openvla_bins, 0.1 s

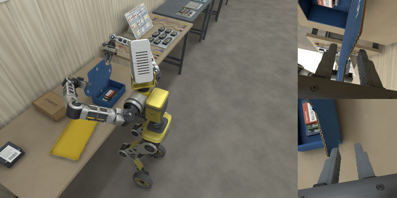R -355 -325 1666, -27 93 24, -90 -33 28, 24. L -459 -117 1447, 32 -7 94, -90 -33 28, 34. Base. Camera 1199, 3 -70 -72

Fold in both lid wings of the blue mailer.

127 134 131 128 128 128 56 132 127 139 128 128 128 79 128 128 128
